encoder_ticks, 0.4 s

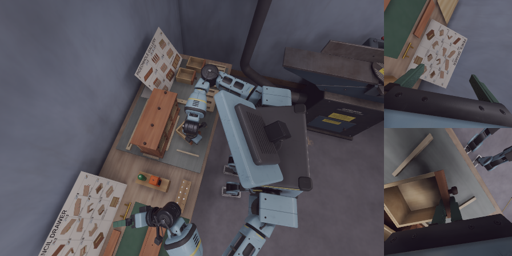R joints 112 28 -100 113 89 -82 28, 407 -85 94, -1 -1 -100, -84 54 0, 12. L joints 109 63 -72 114 40 -81 -23, 598 382 342, 84 28 -46, 44 15 89, 110. Torso joints 462. Base. Camera 323 271 1182, 9 -37 -92, -99 -15 -3
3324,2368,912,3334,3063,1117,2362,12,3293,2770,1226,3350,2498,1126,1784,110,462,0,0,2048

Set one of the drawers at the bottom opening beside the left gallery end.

3311,2231,918,3217,3066,1120,2193,0,3292,2770,1226,3351,2497,1127,1785,110,462,0,0,2048
